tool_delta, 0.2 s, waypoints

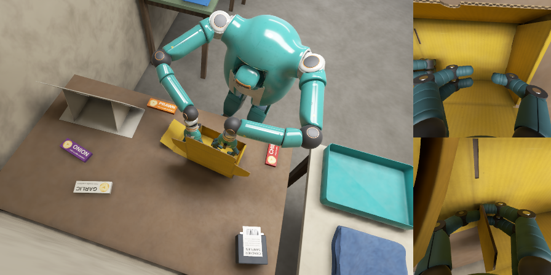R -9 1139 531, 7 93 -37, 91 -21 -36, 0, tips 0 -10 129, 12 6 130, -12 4 131. L 141 1063 492, -4 100 -5, 90 1 -43, 29, tips 0 24 129, 12 -22 130, -12 -22 130. Base. Camera 1146, 5 88 47, 100 -5 0

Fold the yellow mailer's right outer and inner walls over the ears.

R504496511500493500501t500508496i500492496m500494496 L499495506501503500501t500500500i500500500m500501500 B500500500
